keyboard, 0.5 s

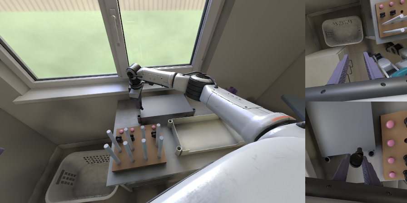R -91 493 481, -1 99 10, -17 10 -98, 34. L -385 241 81, -1 100 8, 100 0 9, 44. Base. Head -25 44. Camera 1375, 0 69 72, 100 0 0

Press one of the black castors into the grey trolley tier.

R> a10 r6 w68 i12 e35 j11 x10
